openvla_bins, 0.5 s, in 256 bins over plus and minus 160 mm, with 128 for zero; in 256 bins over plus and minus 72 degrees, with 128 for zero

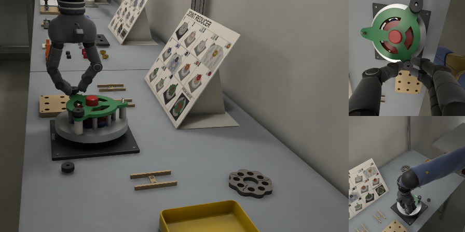R -252 -80 935, -8 91 41, -93 8 -36, 15, tips 0 -19 177, 15 19 178, -15 18 178. Base. Camera 450, 8 -91 -41

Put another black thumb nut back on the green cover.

128 129 127 120 209 165 0 128 128 128 128 128 128 128 128 128 128 128 128
